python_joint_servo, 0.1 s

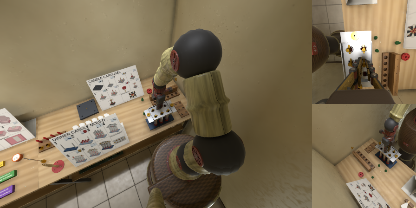R joints 7 -2 48 106 0 27 -97, 441 -51 1022, 0 0 -100, 100 0 0, 13. Torso joints 367. Base. Camera 37 162 1842, 45 -22 -87, -43 -90 0
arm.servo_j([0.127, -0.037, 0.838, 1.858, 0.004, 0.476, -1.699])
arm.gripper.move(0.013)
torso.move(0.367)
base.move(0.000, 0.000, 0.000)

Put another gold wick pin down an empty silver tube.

arm.servo_j([0.127, -0.030, 0.843, 1.855, 0.005, 0.466, -1.700])
arm.gripper.move(0.008)
